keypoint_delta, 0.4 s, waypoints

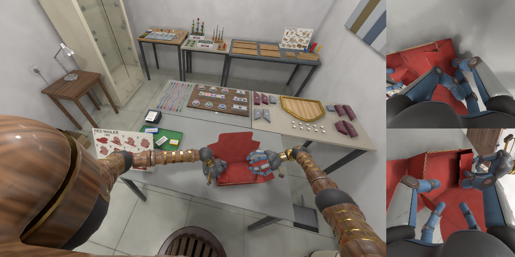R 390 918 452, -83 55 -1, -41 -59 70, 75, tips 0 -47 178, 48 0 178, 0 48 179, -38 3 176. L 157 965 409, 32 95 2, -80 28 -53, 51, tips 0 18 179, -26 0 113, 3 -52 177, -28 0 179. Base. Camera 1030, 0 77 64, 100 0 0

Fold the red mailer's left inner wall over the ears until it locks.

R497507500507505496501502503t500497501i501500501m500501501r475494506 L500501501504498502497501497t500501501i500500500m500501500r501499500 B500500500
